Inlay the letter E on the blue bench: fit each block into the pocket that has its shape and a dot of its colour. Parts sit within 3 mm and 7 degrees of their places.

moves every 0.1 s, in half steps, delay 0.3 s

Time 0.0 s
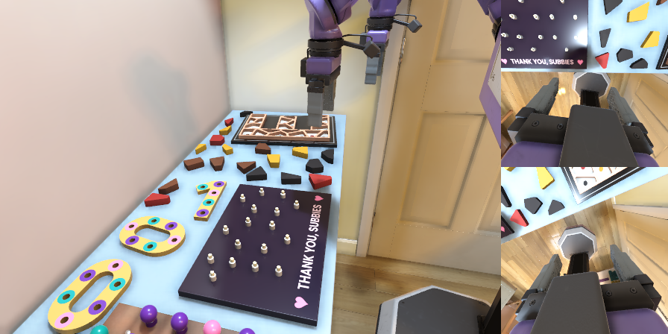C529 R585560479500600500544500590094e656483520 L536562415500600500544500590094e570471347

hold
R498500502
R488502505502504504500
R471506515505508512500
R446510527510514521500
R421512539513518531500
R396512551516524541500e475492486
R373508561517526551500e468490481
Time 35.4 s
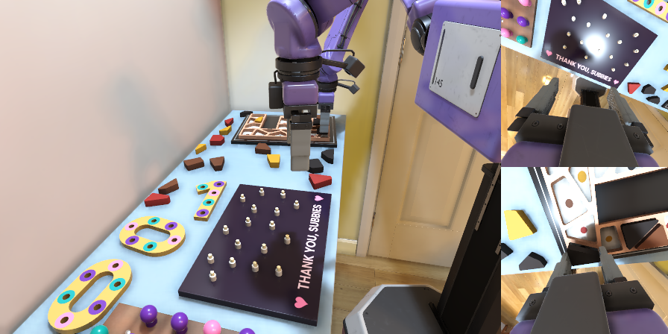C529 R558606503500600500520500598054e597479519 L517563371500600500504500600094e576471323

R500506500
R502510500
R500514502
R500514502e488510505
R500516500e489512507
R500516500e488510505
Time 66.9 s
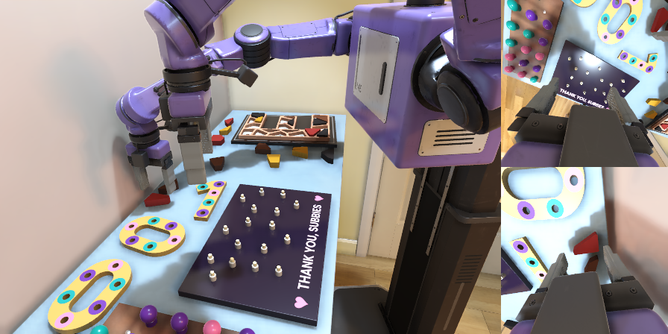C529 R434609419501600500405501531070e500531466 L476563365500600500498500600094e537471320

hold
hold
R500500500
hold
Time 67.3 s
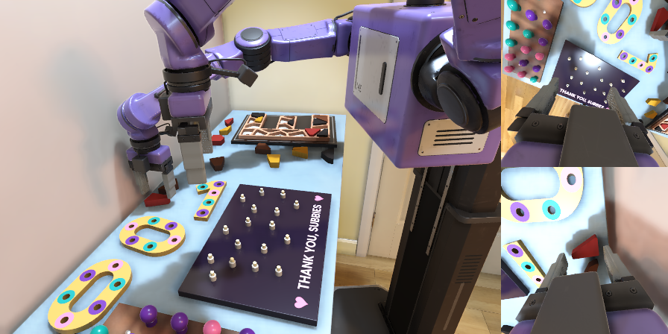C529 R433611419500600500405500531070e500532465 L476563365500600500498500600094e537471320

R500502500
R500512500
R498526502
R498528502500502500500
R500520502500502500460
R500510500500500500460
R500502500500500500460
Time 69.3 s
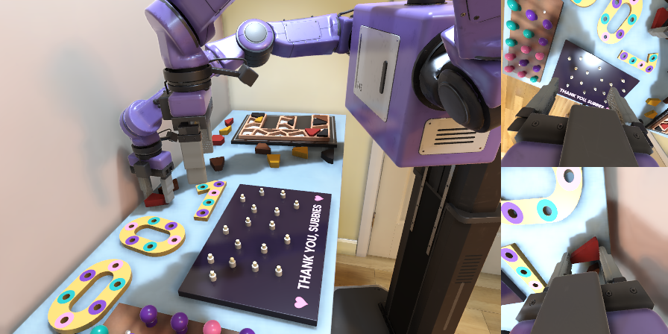C529 R434615419500600500405500531053e500527458 L476562365500600500498500600094e537471320

R498486500
R498464500
R503442514
R513430533
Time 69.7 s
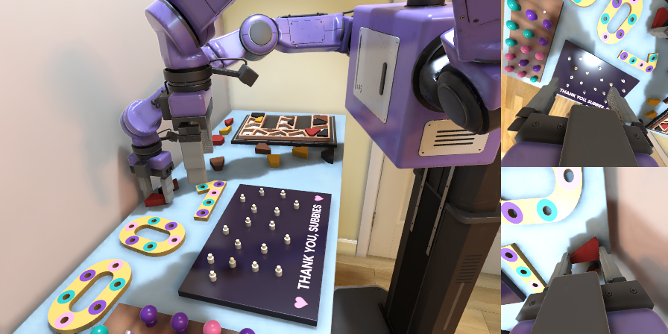C529 R434615420500600500405500531053e502524452 L476562365500600500498500600094e537472320

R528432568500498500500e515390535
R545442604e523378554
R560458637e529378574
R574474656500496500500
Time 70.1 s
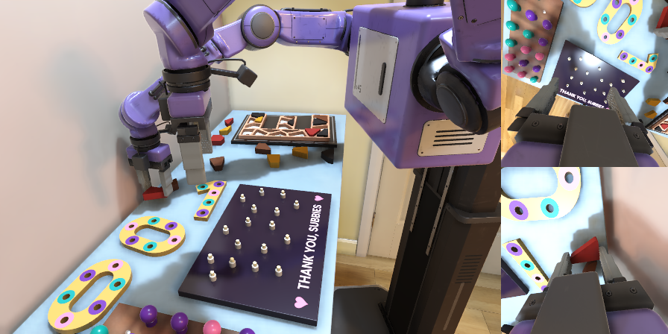C529 R434609421500600500405500531053e503516451 L476563365500600500498500600094e537472320

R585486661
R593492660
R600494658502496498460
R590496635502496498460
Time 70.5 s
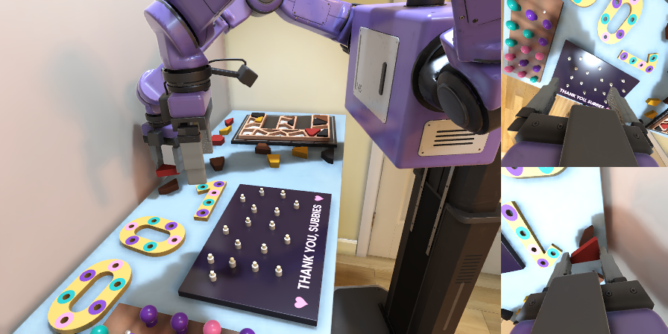C529 R441601438499600500405499530054e507498460 L476563365500600500498500600094e537472320

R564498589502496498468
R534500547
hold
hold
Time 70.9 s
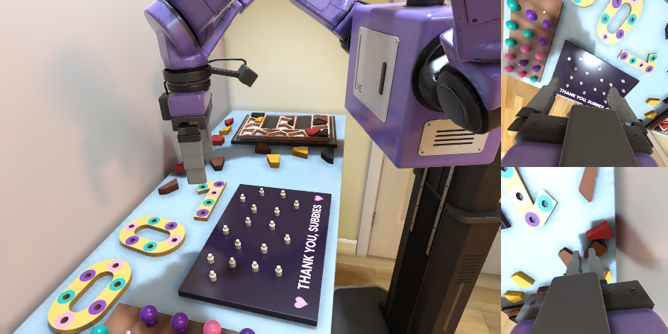C529 R455600462499600500404499529001e513486474 L476563365500600500498500600094e537472320

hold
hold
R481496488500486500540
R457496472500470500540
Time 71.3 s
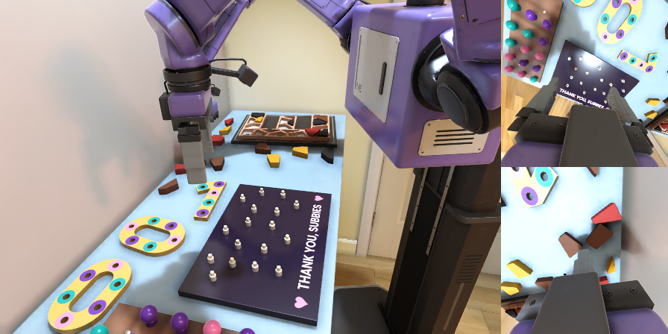C529 R459600468500600500404500527000e516483478 L476563365500600500498500600094e537472320

R432508454500448500540
R417528445500436500530
R423542449500436500500
R440550459500446500500
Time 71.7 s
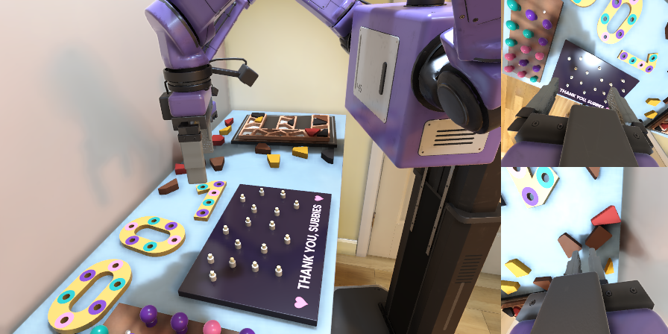C529 R457600467500600500403500522033e515484478 L476562365500600500498500600094e537472320

R464546475
R483538487498480502500
R493524495498492502500
hold
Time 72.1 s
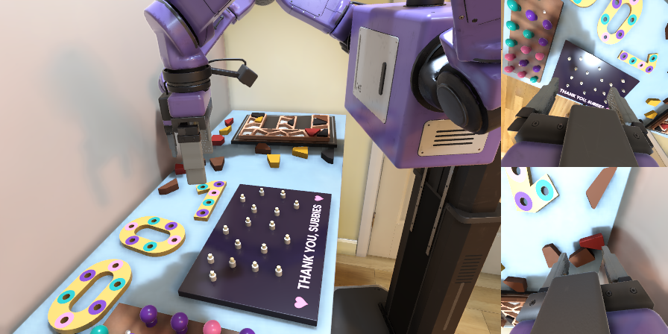C529 R446604459501600500400501491063e508495476 L476563365500600500498500600094e537472320

hold
hold
hold
R496508498
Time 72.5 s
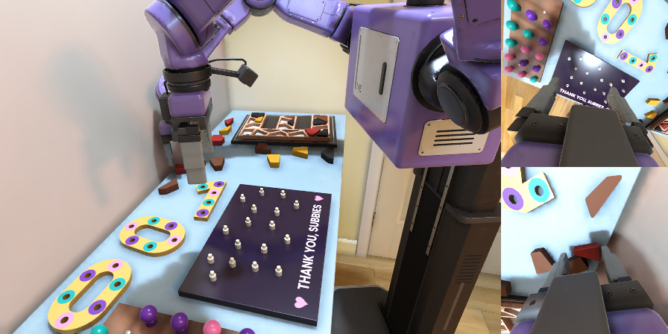C529 R443609457500600500402500483063e505500476 L476562365500600500498500600094e537472320

R494518499
R494526499
R498530498
R498526498
R500518500
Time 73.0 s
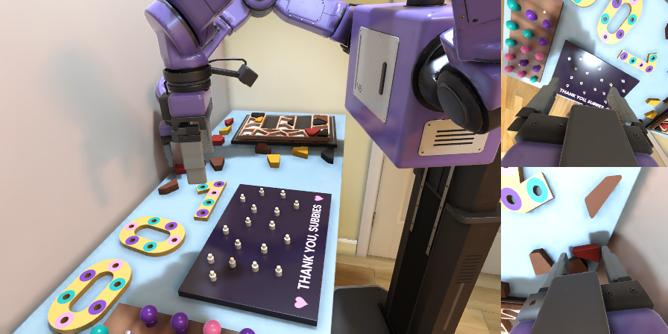C529 R443610457500600500401500483063e505501476 L476562365500600500498500600094e537472320

hold
R502504500502500500460
R500502500502500500460
R500500500500500500460
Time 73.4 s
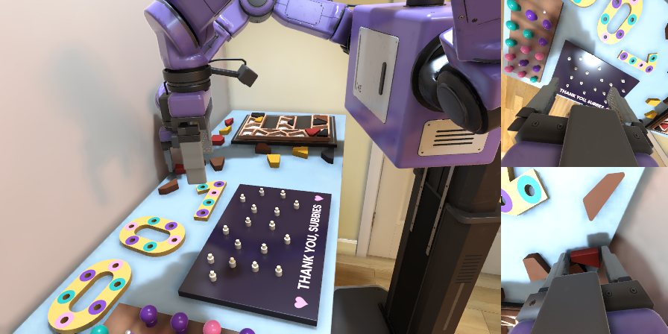C529 R442614457500600500401500483063e504504475 L476563365500600500498500600094e537472320

R500500500500500500490
R500498500500500500490
R500480500500500500490
R502458500
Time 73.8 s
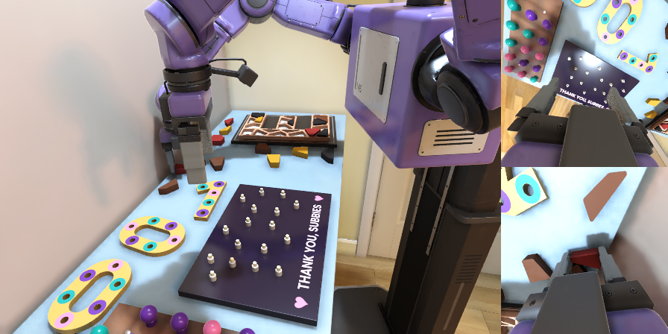C529 R443615457500600500402500483053e504505475 L476562365500600500498500600094e537472320

R508438497
R518426494498502498500
R525418484493508493500
R530412471489514485500
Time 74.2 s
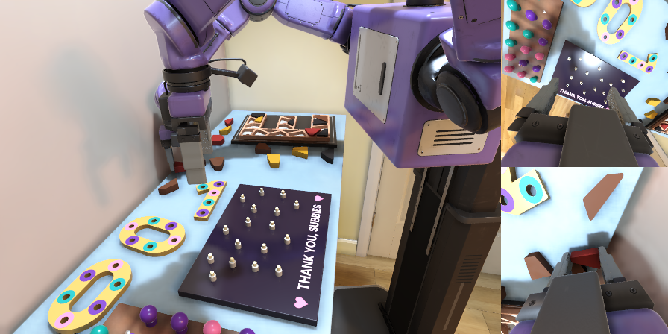C529 R443612457500600500402500483053e504503475 L476563365500600500498500600094e537472320

R533420461482522478500
R538430452477526472500 L500500500500500500476
R543442444473532466500 L500500502504500500500
R546448436468536461500 L502500504508500499500
